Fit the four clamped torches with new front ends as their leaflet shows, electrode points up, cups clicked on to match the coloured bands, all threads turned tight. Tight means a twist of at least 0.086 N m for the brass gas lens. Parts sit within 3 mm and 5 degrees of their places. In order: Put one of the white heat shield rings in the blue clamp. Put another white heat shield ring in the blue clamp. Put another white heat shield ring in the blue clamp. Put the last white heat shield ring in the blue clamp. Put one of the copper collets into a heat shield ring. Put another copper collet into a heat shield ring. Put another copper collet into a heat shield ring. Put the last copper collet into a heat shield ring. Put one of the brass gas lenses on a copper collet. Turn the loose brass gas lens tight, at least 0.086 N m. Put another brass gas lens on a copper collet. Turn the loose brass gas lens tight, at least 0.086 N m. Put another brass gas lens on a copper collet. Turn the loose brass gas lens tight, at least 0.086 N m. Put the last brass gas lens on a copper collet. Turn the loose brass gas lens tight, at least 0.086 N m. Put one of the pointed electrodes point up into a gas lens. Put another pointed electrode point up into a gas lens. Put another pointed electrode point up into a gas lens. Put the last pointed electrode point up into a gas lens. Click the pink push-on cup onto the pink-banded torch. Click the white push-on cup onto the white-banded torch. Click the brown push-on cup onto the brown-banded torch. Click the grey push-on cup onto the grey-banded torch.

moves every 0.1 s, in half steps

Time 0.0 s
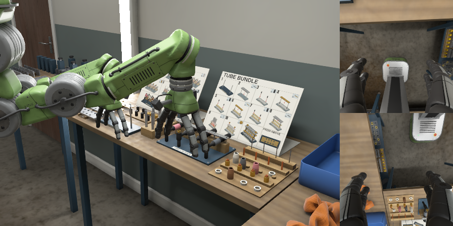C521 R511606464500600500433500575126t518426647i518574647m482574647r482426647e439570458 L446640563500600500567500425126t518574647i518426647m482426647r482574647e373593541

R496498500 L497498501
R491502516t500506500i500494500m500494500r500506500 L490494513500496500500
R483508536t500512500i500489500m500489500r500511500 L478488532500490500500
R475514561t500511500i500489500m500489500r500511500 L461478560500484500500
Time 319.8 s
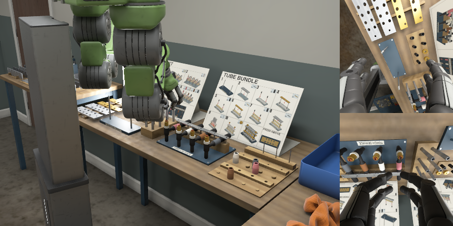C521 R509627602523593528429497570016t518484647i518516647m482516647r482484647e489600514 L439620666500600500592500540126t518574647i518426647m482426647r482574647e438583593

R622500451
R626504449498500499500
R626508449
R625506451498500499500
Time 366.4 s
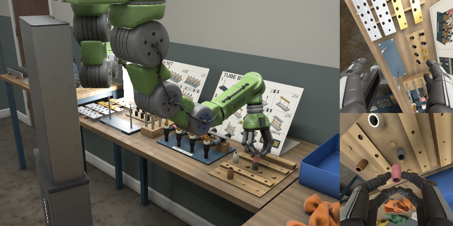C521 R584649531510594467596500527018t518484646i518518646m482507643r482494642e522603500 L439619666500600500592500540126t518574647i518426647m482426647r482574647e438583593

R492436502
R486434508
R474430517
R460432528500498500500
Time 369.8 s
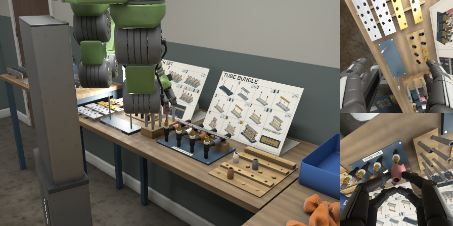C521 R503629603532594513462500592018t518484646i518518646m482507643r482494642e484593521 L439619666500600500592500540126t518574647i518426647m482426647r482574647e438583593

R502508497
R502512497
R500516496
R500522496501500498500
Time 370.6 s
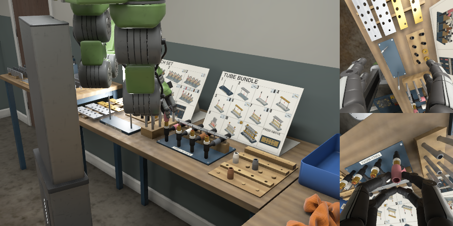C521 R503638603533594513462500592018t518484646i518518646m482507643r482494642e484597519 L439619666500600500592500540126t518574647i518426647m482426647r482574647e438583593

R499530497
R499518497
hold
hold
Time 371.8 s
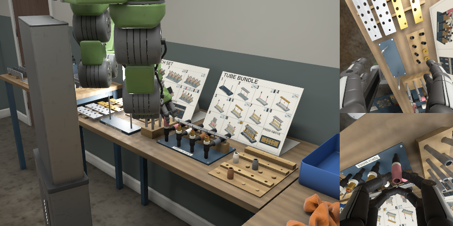C521 R503643603533593514462499592016t518486645i518517646m482505642r482496641e484599518 L439619665500600500592500540126t518574647i518426647m482426647r482574647e438583593

R500532496t500537475i500448460m500462468r500537469
R500538496
R499538495
R500538496
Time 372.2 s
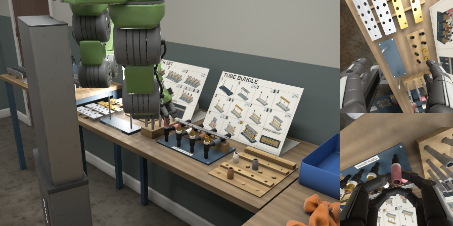C521 R503644603532594515462499592016t517485645i518516645m482505642r482497641e484599519 L439619665500600500592500540126t518574647i518426647m482426647r482574647e438584593

R500526496
R501512494
R500500496
R499490495
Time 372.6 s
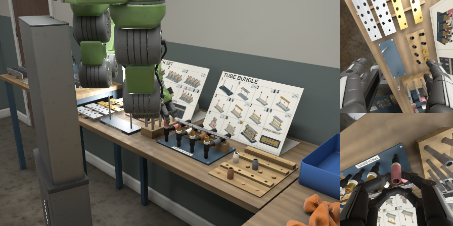C521 R503644603532594513462500592016t518484645i518516645m482505642r482497641e484599519 L439620666500600500592500540126t518574647i518426647m482426647r482574647e438584593

R499490495
R499492495
hold
hold
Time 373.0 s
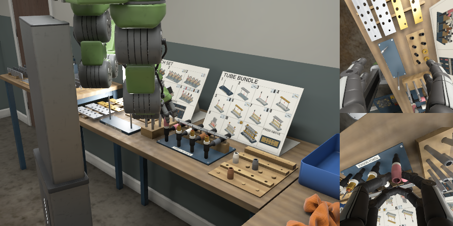C521 R503643603532594514462500592015t518485645i518516646m482505642r482497641e484599518 L439620666500600500592500540126t518574647i518426647m482426647r482574647e438583593

R498496496t501530484i500457473m500469478r500530479
R499498497t500511496i500483494m500488494r500512494
Rt500499500i500500501m500500501r500500501
Ri500501500m500501500r500499500
Rt500499499i500501499m500501499r500499499
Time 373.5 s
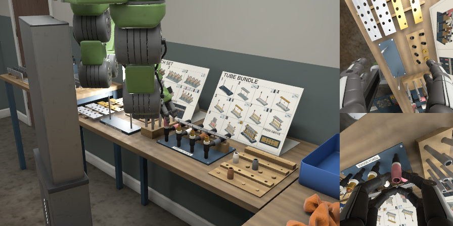C521 R503643603533594514462500592020t518482646i518519647m482508643r482494643e484599518 L439619666500600500592500540126t518574647i518426647m482426647r482574647e438583593

R500496496t500499499i500501499m500501499r500499499
R500478496t500494500i500505500m500507501r500493501
R500456496t500493501i500506500m500512503r500487503
R500436496t500495501m500512503r500486504
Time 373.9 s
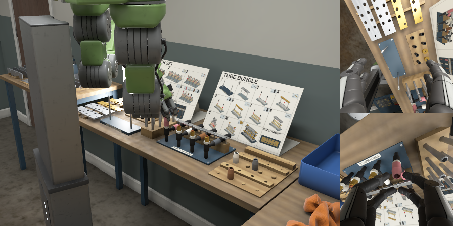C521 R503639603532594514462500592030t518477645i518523646m482514644r482488643e484597519 L439620666500600500592500540126t518574647i518426647m482426647r482574647e438583593

R508432491500498500500i500502500m500510502r500489503
R531440474500494500500r500493502
R562458455500490500500r500496501
R587480440500486500500m500502501
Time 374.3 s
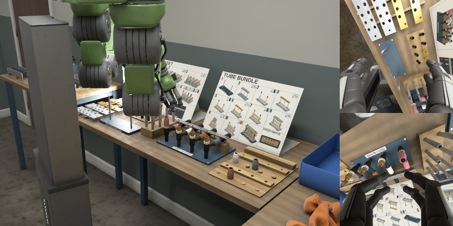C521 R509627599532594515458499591034t518476646i518525646m482523646r482477646e487595516 L439620666500600500592500540126t518574647i518426647m482426647r482574647e438583593

R600498429498484499500
R605508425498482499500r500499500
R606508428498482499500
R603508428500484500500
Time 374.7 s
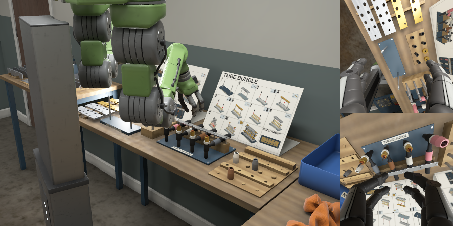C521 R531628585529594519447499585034t518476646i518525646m482524647r482476647e495601504 L439619666500600500592500540126t518574647i518426647m482426647r482574647e438583593

R604508427500484500500
R604510427498482499500
R604510427498480499500e531504463
R599518431498478499500e529504466
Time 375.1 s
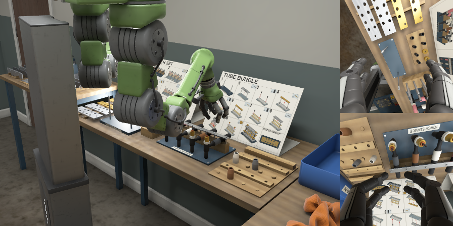C521 R552630570526594522436500577034t518475646i518525646m482524647r482476647e501603495 L439619666500600500592500540126t518574647i518426647m482426647r482574647e438583593

R591528437500480500500e527506470
R574546446500486500500e520514475
R558558458e511516478
R539568470
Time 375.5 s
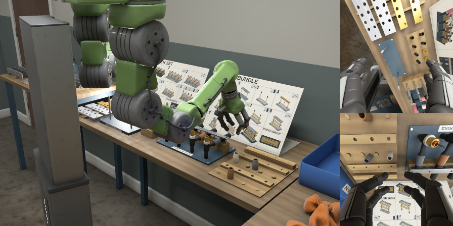C521 R568639560523594525428499570034t518475646i518525646m482524647r482476647e505606490 L439619666500600500592500540126t518574647i518426647m482426647r482574647e438584593

R523568481
R509560489
R503546495
R499528497
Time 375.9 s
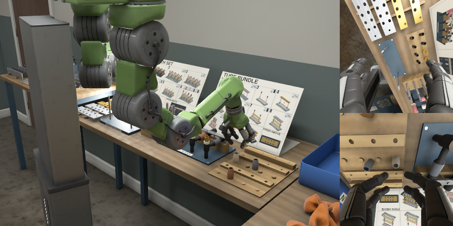C521 R571651557523594525428499570034t518475646i518525646m482524647r482476647e505609487 L439619666500600500592500540126t518574647i518426647m482426647r482574647e438583593

R499514497
hold
hold
hold
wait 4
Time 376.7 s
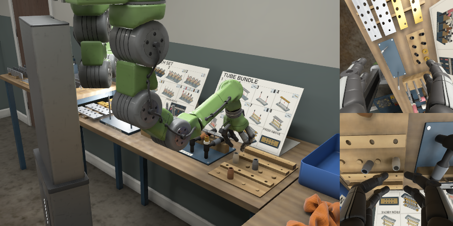C521 R571653557524594525429500570034t518475646i518525646m482524647r482476647e504610487 L439619666500600500592500540126t518574647i518426647m482426647r482574647e438583593

R499516497
R498532499
R498538499
R499534497
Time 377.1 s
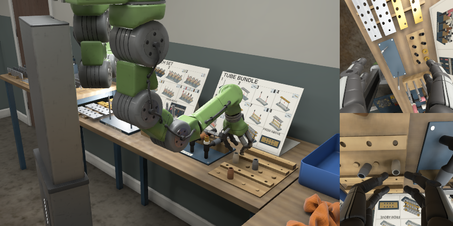C521 R571658558524594525429500570034t518475646i518525646m482524647r482476647e504611487 L439619666500600500592500540126t518574647i518426647m482426647r482574647e438583593

R499530497
R499522497
R499512497
hold
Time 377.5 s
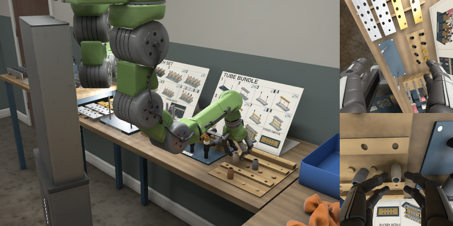C521 R571663558524594525428500570034t518475646i518525646m482524647r482476647e504612486 L439619666500600500592500540126t518574647i518426647m482426647r482574647e438583593

hold
Rt500502500i500498500m500497500r500503500
Rt500507500i500492500m500491500r500508500
Rt500511500i500489500m500488500r500512500
Rt500510500i500489500m500495500r500510500
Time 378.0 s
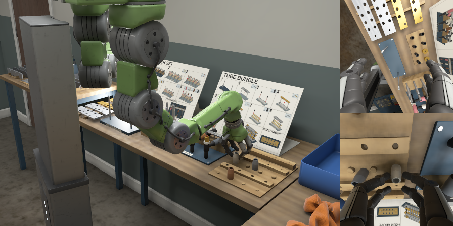C521 R572663557524594525428500570022t518482646i518519647m482518647r482482647e504612486 L439619666500600500592500540126t518574647i518426647m482426647r482574647e438583593

Rt500499500i500501500m500494500r500505500
Rt500502499i500495498m500497499r500502499
Rt500506498i500490496m500492497r500506497
Rt500510497i500485495m500488495r500510495
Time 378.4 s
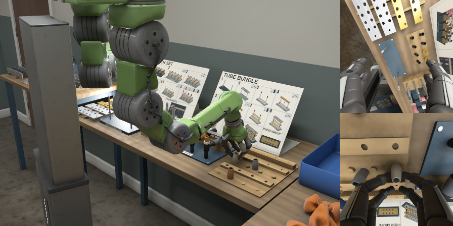C521 R571663557524594525428500570020t518482647i518518647m482511646r482489646e504612486 L439619666500600500592500540126t518574647i518426647m482426647r482574647e438583593

Rt500510496m500490495r500509496
Rt500510496i500485495m500493497r500507497
hold
Rt500508497i500487496m500497499r500504499
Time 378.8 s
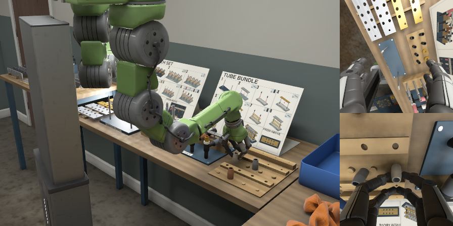C521 R572663557524594525429500570018t518483646i518518646m482506643r482493643e504612486 L439619666500600500592500540126t518574647i518426647m482426647r482574647e438583593

Rt500506499i500491498m500500501r500499501
R499496497t500505499i500493498m500502501r500498501
R499478497
R499460497
